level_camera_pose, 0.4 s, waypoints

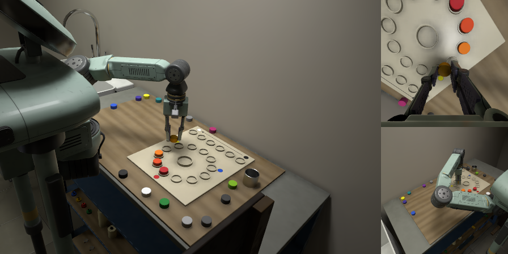R -8 592 933, 1 100 0, -100 1 0, 28. Base. Camera 678, 5 51 86, 100 -9 0
R498648483501600500400501500028 B500500500

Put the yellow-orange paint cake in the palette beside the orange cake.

R492649484500600500400500501020
